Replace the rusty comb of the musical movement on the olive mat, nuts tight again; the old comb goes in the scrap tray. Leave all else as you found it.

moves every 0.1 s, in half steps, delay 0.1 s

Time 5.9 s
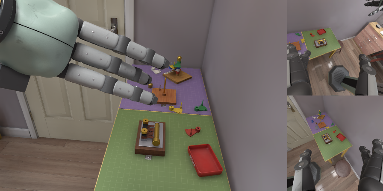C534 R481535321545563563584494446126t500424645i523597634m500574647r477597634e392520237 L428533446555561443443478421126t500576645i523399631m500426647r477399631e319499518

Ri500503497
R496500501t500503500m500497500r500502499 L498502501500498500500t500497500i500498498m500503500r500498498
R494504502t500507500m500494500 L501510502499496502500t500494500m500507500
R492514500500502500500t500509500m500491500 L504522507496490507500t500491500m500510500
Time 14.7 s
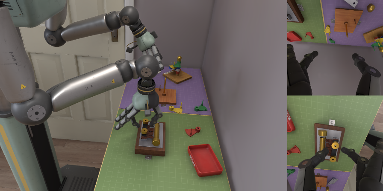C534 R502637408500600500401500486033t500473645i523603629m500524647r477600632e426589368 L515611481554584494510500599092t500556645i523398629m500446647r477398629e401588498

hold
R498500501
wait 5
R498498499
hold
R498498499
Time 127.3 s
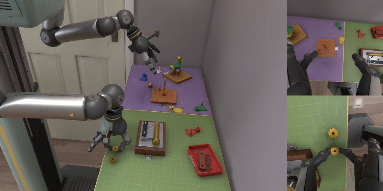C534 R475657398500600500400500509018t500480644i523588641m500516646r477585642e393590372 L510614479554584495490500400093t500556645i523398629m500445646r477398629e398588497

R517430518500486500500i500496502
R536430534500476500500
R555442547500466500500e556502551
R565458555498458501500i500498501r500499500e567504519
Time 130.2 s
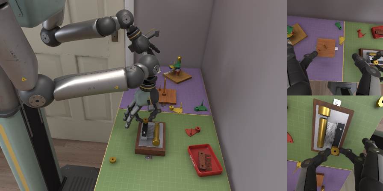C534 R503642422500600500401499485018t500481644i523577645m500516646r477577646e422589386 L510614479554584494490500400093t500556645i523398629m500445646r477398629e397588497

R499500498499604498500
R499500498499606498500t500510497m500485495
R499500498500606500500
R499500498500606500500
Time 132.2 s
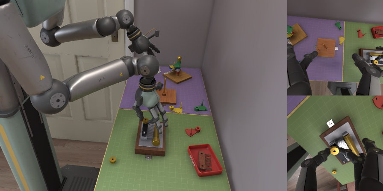C534 R503643422500600501577500437018t500480645i523577645m500516646r477577646e435587377 L510614479554584494491500400093t500556645i523398629m500445646r477398629e397587496

R498500499498606501500m500490496e504498499
R498500499500608500500t500509497m500488496e496500501
R498500499500606500500t500510497e496502501
R498500499500608500500m500487495e498500501
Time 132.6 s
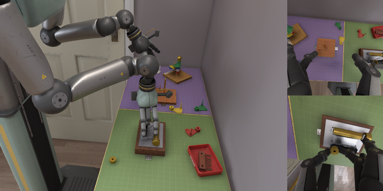C534 R503643421500600500508500400018t500480644i523577645m500516646r477577646e436587377 L510614479554584494490500400093t500556645i523398629m500445646r477398629e397587496

R499498498500606500500e500500500
R499500498500606500500e500500500
R498500499500606500500e498500501 Le505500511
R498498499499604498500e498500501 Le504500507
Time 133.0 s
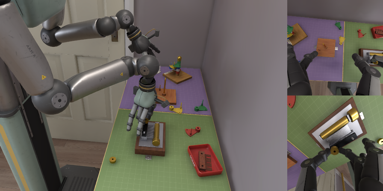C534 R503643422499600500435500424018t500480644i523577645m500516646r477577646e436587377 L510614479554584495491500400093t500556645i523398629m500445646r477398629e398588497

R498500499499586498500t500509497m500488496
R499500498500560500500
R499500498500532500500m500489496e501498502
R498500499500512500500
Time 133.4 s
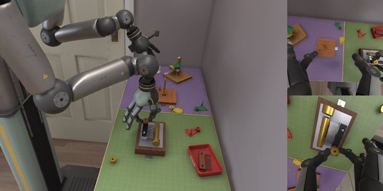C534 R503643422500600500404500470018t500480644i523577645m500516646r477577646e437587377 L510614479554584494491500400093t500556645i523398629m500445646r477398629e397587497

Rt500508497
Rm500489496
R497500497500498500500t500506498m500492497
R497500497500496500500t500502499m500497499
R497500497500492500500t500499500m500501500
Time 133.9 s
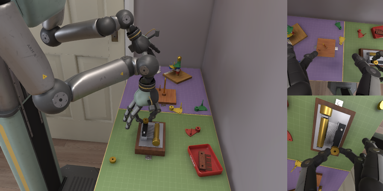C534 R503643422500600500404500473018t500480644i523577645m500516646r477577646e436587377 L510614479554584494491500400093t500556645i523398629m500445646r477398629e397587497

R498500499500492500500
R499500498500484500500t500499500m500501500
R499498498500448500500m500501500
R498498499500410500500t500497500m500503500
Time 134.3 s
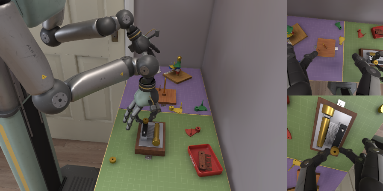C534 R503643422500600500406499465022t500479644i523577645m500518647r477577646e436587377 L510614479554584494490500400093t500556645i523398629m500445646r477398629e397587497

R498498499502392499500t500496500m500503500
R498498499502390499500
R500498500500390500500t500499500i500505498m500502500r500505498
R500498500500390500500i500515492m500502500r500514492
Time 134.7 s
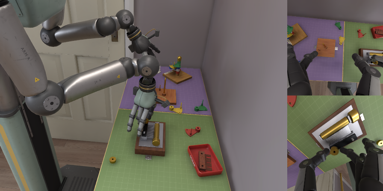C534 R503643421500600500454500411028t500475645i523577645m500521647r477577646e430589377 L510614479554584494490500400093t500556645i523398629m500445646r477398629e397587497

R498500501502390499500i500517491r500519489
R498500501502388499500i500516490r500516489
R498498501500388500500i500511491r500511492
R500498500500390500500
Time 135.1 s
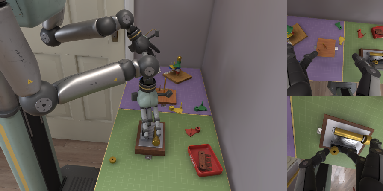C534 R503643421500600500536500407030t500475645i523595636m500523647r477596635e426590378 L510614479554584494490500400093t500556645i523398629m500445646r477398629e397587497

R500498500502390499500i500504496r500507494
R498498501502390499500i500502498r500504496
R498498501500388500500r500503497
R498498501500390500500
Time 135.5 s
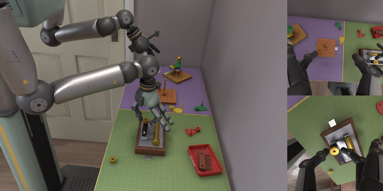C534 R503643422500600500593500464030t500475645i523597634m500523647r477601631e423590380 L510614479554584494490500400093t500556645i523398629m500445646r477398629e397587497

R498498501500390500500
R498498501502388499500
R498500499501388502500
R496500501500388500500
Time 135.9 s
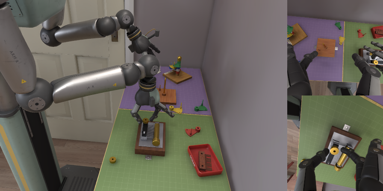C534 R503642422500600500590500544030t500475645i523595635m500523647r477602629e422590383 L510614479554584494490500400093t500556645i523398629m500445646r477398629e397587497

R498498501502388499500
R498498499500388500500
R498498501500390500500
R498498499500390500500
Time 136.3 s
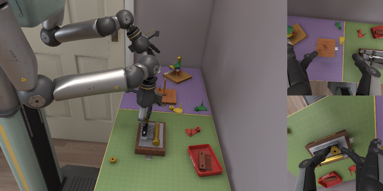C534 R503643422500600500527500596030t500475645i523595635m500523647r477602629e422589386 L510614479554584494490500400093t500556645i523398629m500445646r477398629e397587497

R498498501500390500500e505498509
R498500499500390500500e500500500 Le507500509
R498498499500390500500e498500499
R498498499500388500500e499500498
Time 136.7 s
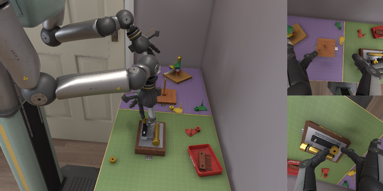C534 R503643422500600500448500585030t500475645i523595635m500523647r477602629e423589388 L510614479554584495491500400093t500556645i523398629m500445646r477398629e398588498

R498498499500388500500e500498500
R497500497500388500500e500500500
R498498499502390499500e501500502 Le505500511
R498498499500394500500t500501500i500507494m500498500e500500500 Le505500509
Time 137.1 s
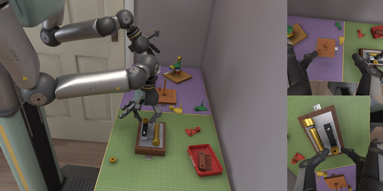C534 R503642422500600500402500519030t500475645i523595635m500523647r477602629e423589388 L510614479554584494490500400093t500556645i523398629m500445646r477398629e397587497

R500498500500438500500t500504500m500495500 Le502500501
R499500498500482500500m500495500 Le502500499
R498498499500504500500t500504500m500496500 Le502500499
R498498499500510500500t500499500m500499499 Le504500499
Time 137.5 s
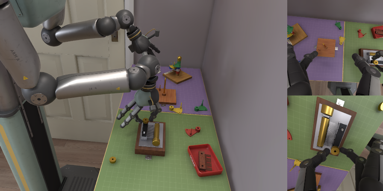C534 R503642421500600500404500471024t500478644i523599632m500519647r477602629e423589389 L510614479554584495491500400093t500556645i523398629m500445646r477398629e398588498

R498498499500512500500t500503499i500502498m500493498r500499501 Le502500499
R498498499500520500500t500507498i500499501m500487496r500494505 Le502500499
R498498501499554498500t500510497i500495504m500483494 Le502500499
R498498501499588498500t500510497i500493505m500485494r500494505 Le502500499
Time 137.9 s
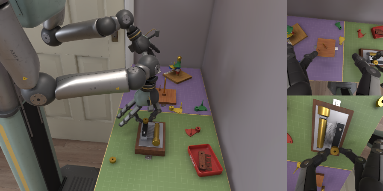C534 R503642421499600500402499481019t500479644i523599632m500516646r477601630e423589388 L510614479554584495491500400093t500556645i523398629m500445646r477398629e398588498

R500498500500602500500t500510497i500493505m500485494r500494505 Le502500499
R500500500500608500500i500493505r500493505 Le502500499
R500498500500606500500i500493504r500493505 Le502500499
R500498500499606498500t500509497i500493504r500493504 Le502500499
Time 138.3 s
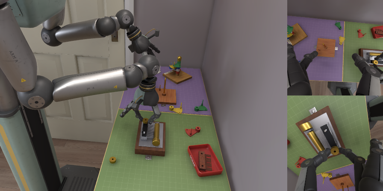C534 R503643422499600500414500550018t500480644i523592638m500516646r477594637e422590385 L510614479554584495491500400093t500556645i523398629m500445646r477398629e398588498

R500498500499606498500i500495503r500493504 Le502500499
R500498500500606500500i500494503r500493504 Le502498499
R500498500500606500500r500493504 Le502498499
R500498500500606500500 Le502498499
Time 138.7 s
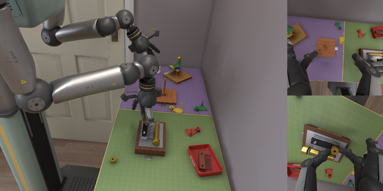C534 R503643422500600500476500597018t500480644i523584642m500516646r477585642e422590381 L510614479554584495491500400093t500556645i523398629m500445646r477398629e398588498

R499498498500606500500t500508497i500496502r500496502 Le502498499
R499498498500606500500 Le502498499
R499498498498606501500 Le502498499
R499498498498606501500 Le502498499
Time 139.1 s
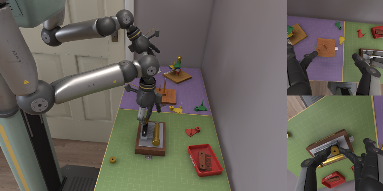C534 R503643422500600500553500585018t500480644i523579645m500516646r477580644e424590379 L510614479554584495491500400093t500556645i523398629m500445646r477398629e398588498

R499500498499606498500t500509497r500498501 Le502498499
R499498498499604498500 Le502498499
R498498499500604500500 Le502498499
R498498499500608500500 Le502498499
